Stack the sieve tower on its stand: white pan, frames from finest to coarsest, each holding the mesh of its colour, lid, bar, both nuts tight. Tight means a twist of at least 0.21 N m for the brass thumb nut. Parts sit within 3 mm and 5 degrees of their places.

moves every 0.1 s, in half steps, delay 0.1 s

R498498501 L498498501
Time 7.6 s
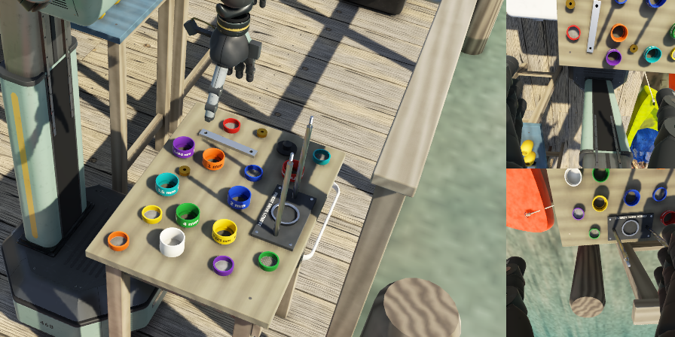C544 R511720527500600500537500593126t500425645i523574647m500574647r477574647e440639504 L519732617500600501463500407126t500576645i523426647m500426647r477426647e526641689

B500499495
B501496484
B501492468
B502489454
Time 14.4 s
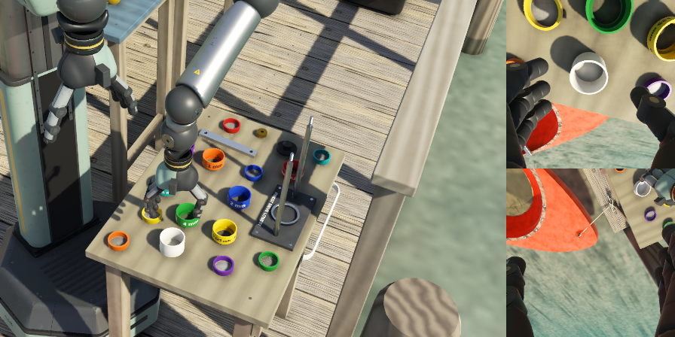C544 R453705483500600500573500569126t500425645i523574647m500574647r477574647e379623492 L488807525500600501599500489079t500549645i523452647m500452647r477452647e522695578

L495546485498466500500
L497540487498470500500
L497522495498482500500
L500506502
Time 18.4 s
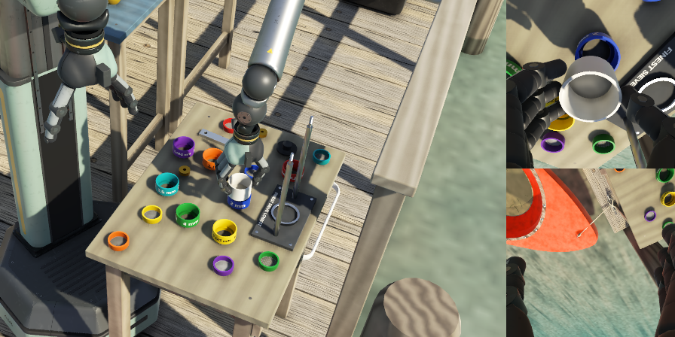C544 R453705483500600500573500569126t500425645i523574647m500574647r477574647e379624492 L528812557500600500598500519054t500537645i523469647m500465647r477469646e546694613

L598510484e494502482
L588512478500502500500e487506468
L570510471500508500500m500503499e481512459
L547510476500512498500e481514460
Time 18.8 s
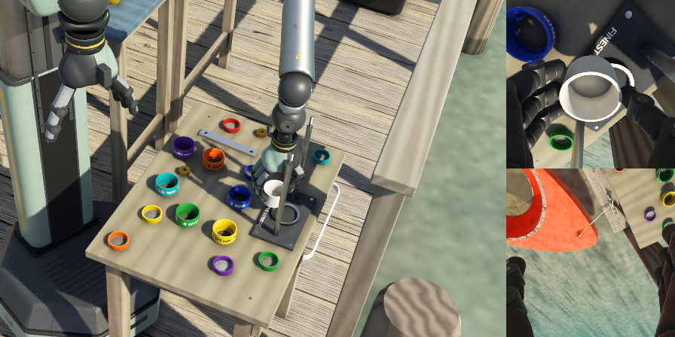C544 R453705483500600500573500569126t500425645i523574647m500574647r477574647e379623492 L547814555500600500598500520054t500537645i523468647m500465647r477469646e546694612

L522504487
L505500497t500498500
Lm500504500
R499498504 L498498501
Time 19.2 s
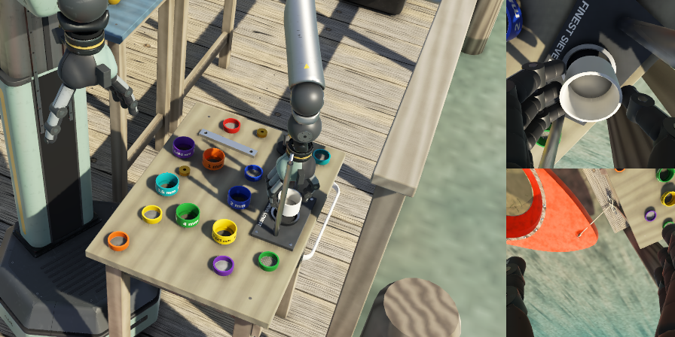C544 R453705483500600500573500569126t500425645i523574647m500574647r477574647e379624492 L556816551500600500599500515054t500537645i523468647m500465647r477469646e544696607

L500500502
L495508503
L493518504m500503499
L495520503
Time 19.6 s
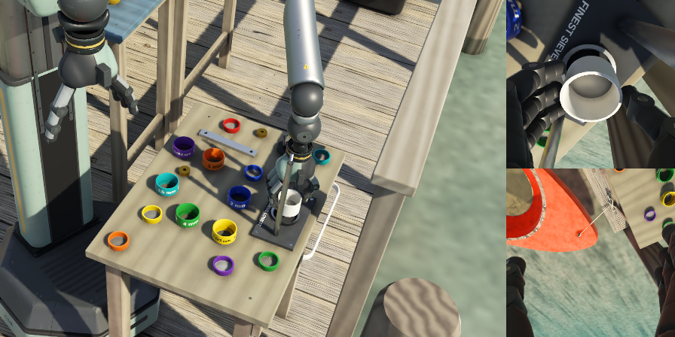C544 R453705483500600500573500569126t500425645i523574647m500574647r477574647e379624492 L556817551500600500599500515054t500537645i523468647m500465647r477469646e543696607

L498518501
L500518502
L500516502
hold
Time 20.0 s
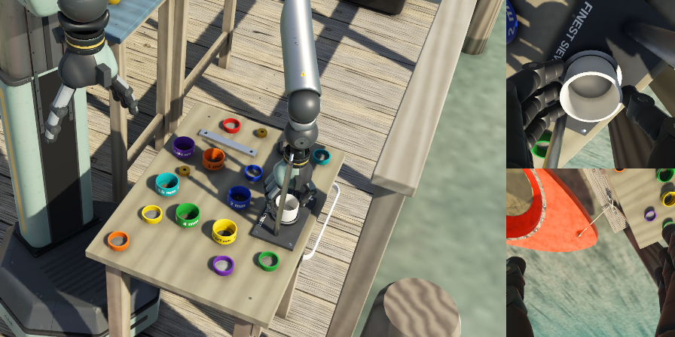C544 R453705483500600500573500569126t500425645i523574647m500574647r477574647e379624492 L556822551500600500599500515054t500537645i523468647m500465647r477469646e542700606

hold
L498498501
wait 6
Lt500499500m500502500
L498496501t500499500m500501500
Lt500501500m500499500r500499500
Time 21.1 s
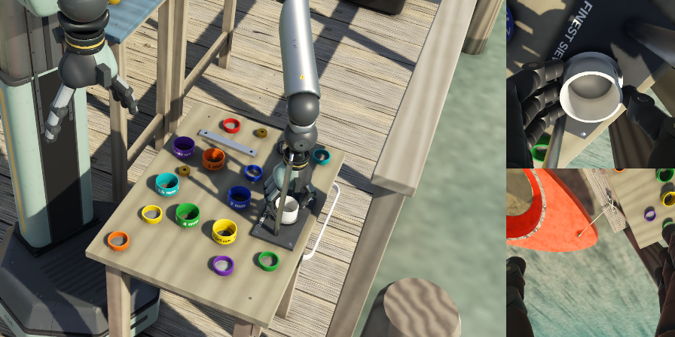C544 R453705483500600500573500569126t500425645i523574647m500574647r477574647e379624492 L555823551500600500599500515054t500537645i523468647m500465647r477469646e541701605

Li500499500m500499500
Lt500502500i500498500m500499500r500498500
Lt500502500i500497500m500498500r500498500
Lt500505500i500494500m500495500r500494500
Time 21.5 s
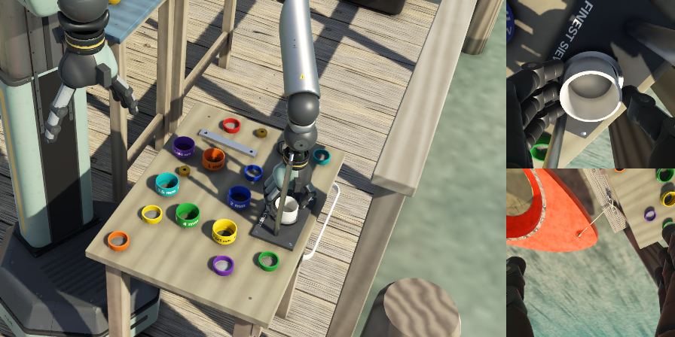C544 R453705483500600500573500569126t500425645i523574647m500574647r477574647e379624492 L555823551500600500599500515057t500539645i523467647m500464647r477468646e541700605

L499496504t500508500i500489500m500492500r500489500
L497478503t500510500i500488500m500490500r500487501
L495458503i500490500r500489501
L480452514500502500500r500494500
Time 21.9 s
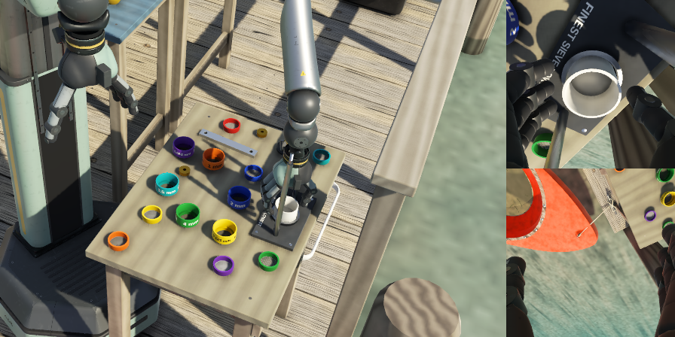C544 R453705483500600500573500569126t500425645i523574647m500574647r477574647e379624492 L555820551500600500599500515073t500547646i523456647m500455647r477456647e542699606

L459458525
L438470528500504500500
L419480530500508500500e511482523
L407494527500510502500e504494509
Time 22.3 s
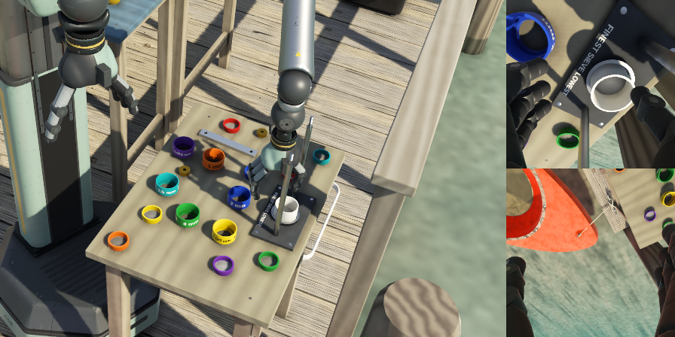C544 R453705483500600500573500569126t500425645i523574647m500574647r477574647e379624492 L545812556501600500599500512079t500549645i523452647m500453647r477452647e547693613

L401506526500510502500e500504502
L409514538
L418516552
L424514568500496500500
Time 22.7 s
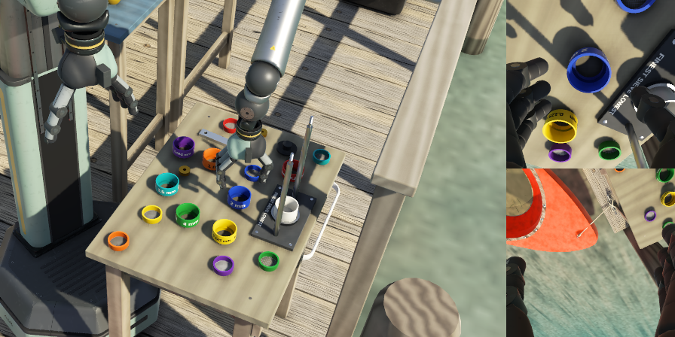C544 R453705483500600500573500569126t500425645i523574647m500574647r477574647e379623492 L525814563500600500600500507079t500550645i523452647m500453647r477452647e548693616

L431512574500494500500
L432510578500494500500e503516530
L430508578500496500500e502514525
L431504574500496500500e501520529
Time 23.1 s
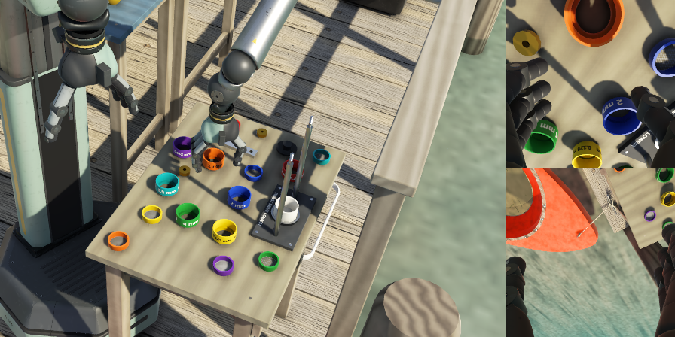C544 R453705483500600500573500569126t500425645i523574647m500574647r477574647e379623492 L510817580501600500599500511079t500550645i523452647m500453647r477452647e549697623

L431504576e498538545
L435506575500496500500e495540546
L439508574e494532534
L451506560e494524523
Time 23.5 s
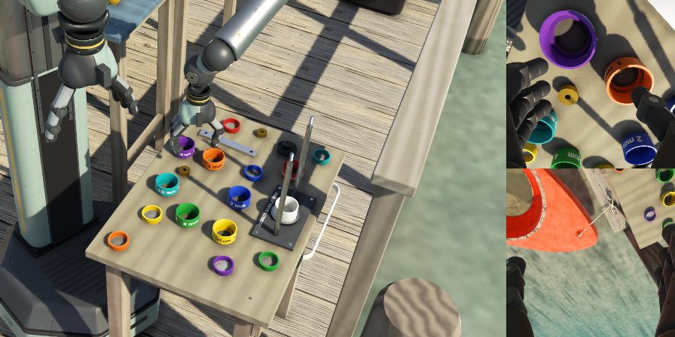C544 R453705483500600500573500569126t500425645i523574647m500574647r477574647e379623492 L495818596500600499599500514079t500550645i523452647m500453647r477452647e548704631

L463504543e494524525
L481502520
hold
L498500501
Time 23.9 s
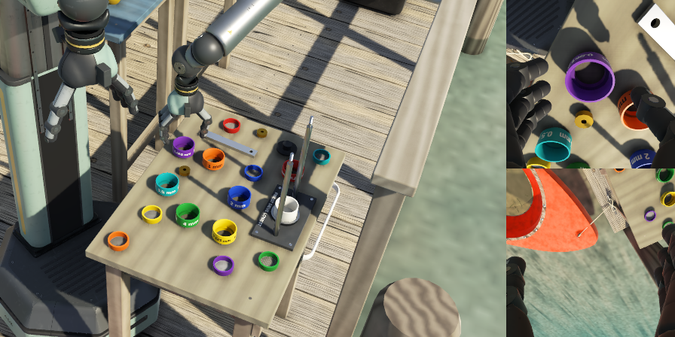C544 R453705483500600500573500569126t500425645i523574647m500574647r477574647e379623492 L489819604500600500599500514079t500550645i523452647m500453647r477452647e547709636

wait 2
L500498502
L500508500t500496500i500503500m500503500r500503500
L499524496t500492500i500507500m500507500r500507500
L499530496t500489500i500510500m500510500r500510500
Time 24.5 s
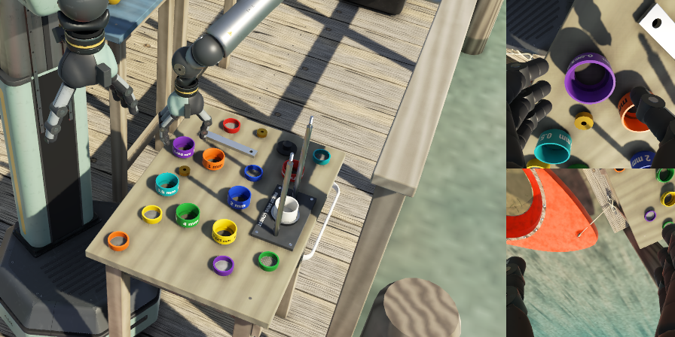C544 R453705483500600500573500569126t500425645i523574647m500574647r477574647e379623492 L489821604500600500599500514076t500548645i523454647m500454647r477454647e547709636

L500528498t500490500i500511500m500511500r500511500
L500524502t500497499i500505500m500505500r500505500
L498518501t500496499i500505500m500504500r500505500
L500512502t500498500i500501500m500501500r500501500
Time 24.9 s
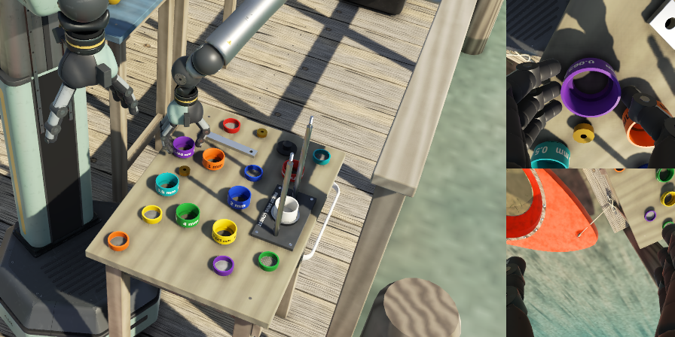C544 R453705483500600500573500569126t500425645i523574647m500574647r477574647e379623492 L489827603500600500599500514057t500539645i523464647m500464647r477464647e545713636

Lt500494499i500503499m500504499r500503499
Lt500489498i500505499m500506499r500505499
Lt500488498i500506499m500507499r500506499
Lt500491499i500504500r500503500
